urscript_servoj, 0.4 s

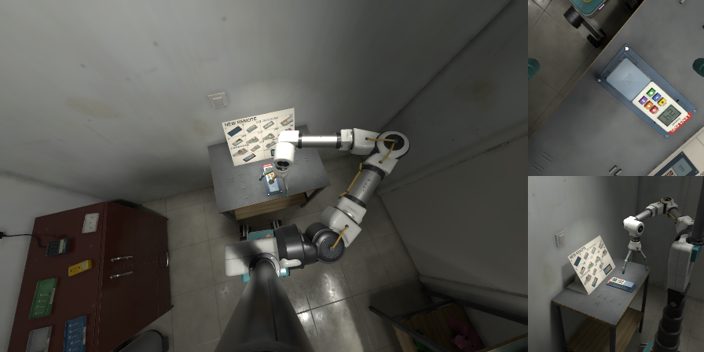R joints 110 49 -111 126 -84 77 -123, 355 -133 169, 0 0 -100, 95 30 0, 175, tips 0 -96 200, 84 48 200, -84 48 200. Torso joints 389. Base. Camera 48 -16 1068, 36 -5 -93, -14 -99 0
servoj([1.9237, 0.8552, -1.9458, 2.2046, -1.4709, 1.3487, -2.1507])
rq_move(0)
set_thumb([0.000, -0.096, 0.200])
set_index([0.084, 0.048, 0.200])
set_middle([-0.084, 0.048, 0.200])
set_torso([0.389])
set_base([0.000, 0.000, 0.0000])

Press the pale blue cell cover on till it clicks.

halt
